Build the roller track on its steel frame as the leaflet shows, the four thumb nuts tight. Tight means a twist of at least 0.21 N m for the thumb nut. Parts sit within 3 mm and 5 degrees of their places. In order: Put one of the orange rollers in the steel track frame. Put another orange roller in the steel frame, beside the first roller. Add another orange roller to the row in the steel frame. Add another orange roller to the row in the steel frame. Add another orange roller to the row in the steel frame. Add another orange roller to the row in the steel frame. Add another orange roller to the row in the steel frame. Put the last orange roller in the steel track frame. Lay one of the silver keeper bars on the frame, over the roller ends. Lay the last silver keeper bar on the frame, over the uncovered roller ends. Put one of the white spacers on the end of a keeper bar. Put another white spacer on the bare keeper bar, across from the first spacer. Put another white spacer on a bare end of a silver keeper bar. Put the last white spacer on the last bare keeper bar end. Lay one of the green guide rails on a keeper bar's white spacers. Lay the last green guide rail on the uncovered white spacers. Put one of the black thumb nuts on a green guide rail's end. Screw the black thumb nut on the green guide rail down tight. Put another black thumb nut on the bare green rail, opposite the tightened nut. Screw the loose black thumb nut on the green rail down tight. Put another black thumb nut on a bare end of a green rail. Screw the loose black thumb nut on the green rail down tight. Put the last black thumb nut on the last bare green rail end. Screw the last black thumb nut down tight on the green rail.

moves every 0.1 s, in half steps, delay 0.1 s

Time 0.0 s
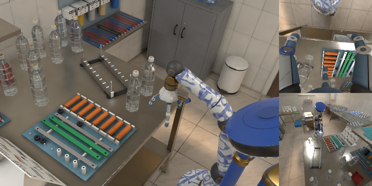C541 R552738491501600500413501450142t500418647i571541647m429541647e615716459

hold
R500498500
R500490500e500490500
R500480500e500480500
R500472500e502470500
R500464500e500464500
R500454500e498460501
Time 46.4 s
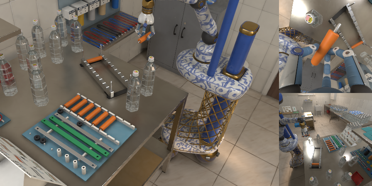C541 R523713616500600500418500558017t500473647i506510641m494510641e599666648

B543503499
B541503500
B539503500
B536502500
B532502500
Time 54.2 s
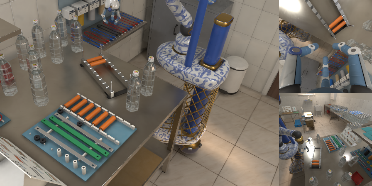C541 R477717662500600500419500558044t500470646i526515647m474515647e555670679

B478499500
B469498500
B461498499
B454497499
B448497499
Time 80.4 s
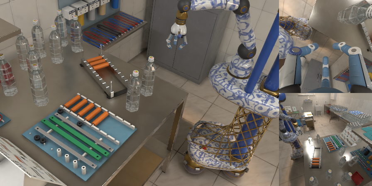C541 R576724614499600500418499557045t500470646i527515646m474516647e657661627

B470499500
B479499500
B488499500
B496501500
B500504500
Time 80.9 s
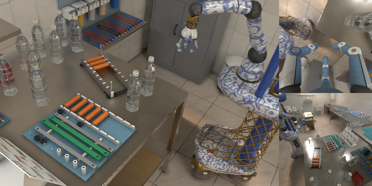C541 R588724606499600500418499557045t500470646i527515646m474516647e669661619

B501508500
B501512500
B502517500
B502521500
B502526500
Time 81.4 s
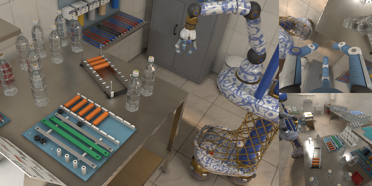C541 R585724602499600500418499557045t500470646i527515646m474516647e666661615

R500500498 B502529500
B502533500
B502537500
B502540500
B503542500
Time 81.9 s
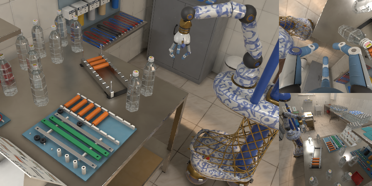C541 R574725589499600500418499557045t500470646i527515646m474516647e656661602

B503546500
B503547501
B503549500
B503551500
B503552500
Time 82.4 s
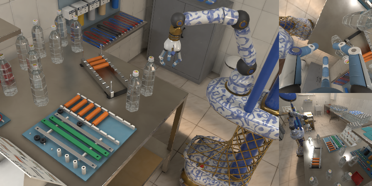C541 R559725570499600500418499557045t500470646i527515646m474516647e640661583

B503552500
B503552500
R501498502498500500500 B503553500
B503552500
B503550500
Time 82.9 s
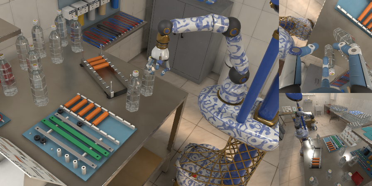C541 R542725548499600500418500557045t500470646i527515646m474516647e623661561

B503548500
B503547501
B503546500
B503542500
B502540500
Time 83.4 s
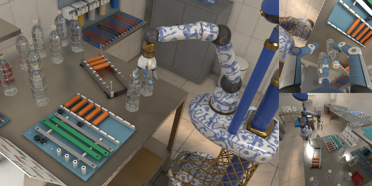C541 R525725527500600500418500557045t500470646i527515646m474516647e607661541

B502536500
B502534500
B502529500
B502525500
B501521500
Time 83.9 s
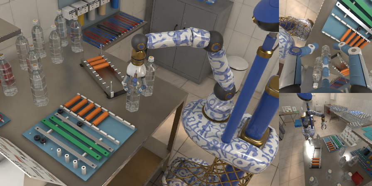C541 R514725513500600500418500557045t500470646i527515646m474516647e595661526

B501517500
B501513500
B501508500
hold
hold
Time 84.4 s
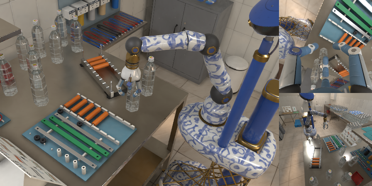C541 R508725506500600500418500557045t500470646i527515646m474516647e590661520

hold
R488514507
R474534514
R454558526
R440576532
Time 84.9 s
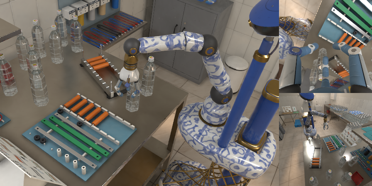C541 R505730508500600499418500557045t500470646i527515646m474516647e584664520

R433588537
R430594540
R432596540
R432600539
R435600537501500502500
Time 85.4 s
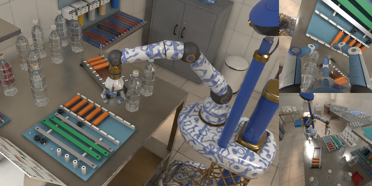C541 R489751518501600499418501557045t500470646i527515646m474516647e569675522

R437600536
R442600533
R450596526
R466574518
R483550508
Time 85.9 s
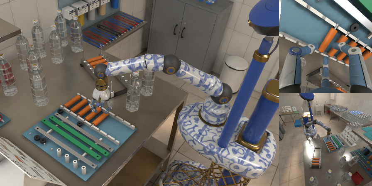C541 R474778527501600500418501557045t500470646i527515646m474516647e553696525

R495526503
R498508500500500500500
hold
R500498500
hold
